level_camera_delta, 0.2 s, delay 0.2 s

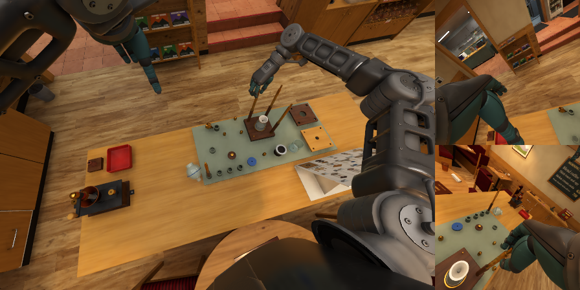R 191 526 484, 0 100 0, -86 0 -51, 20, tips 15 29 125, 24 64 126, 6 65 125, -10 40 66. L -158 235 280, 0 100 0, 52 0 -86, 96, tips 15 12 123, 21 -106 124, 4 -106 125, -13 -107 122. Head -31 67. Camera 798, 0 92 39, 100 0 0

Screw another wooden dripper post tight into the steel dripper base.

R499500499500438500501t500500500m500500500r500500500 L500499500
